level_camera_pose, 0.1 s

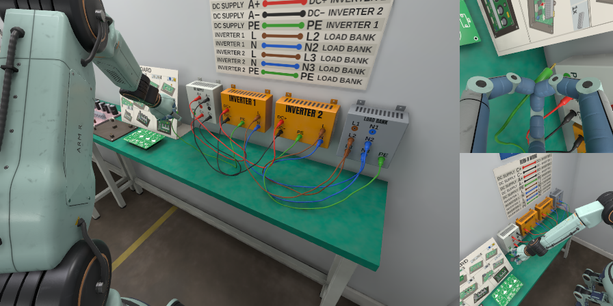R -251 381 816, 19 72 66, 92 -37 14, 0, tips 0 -10 133, 5 2 130, -8 5 133. Camera 519, -4 58 81, 100 6 0
R437595454519572566592463514000t500500500i500500500m500500500

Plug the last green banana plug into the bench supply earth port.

R439587454535570562588452505000t500512491i488494491m516490486
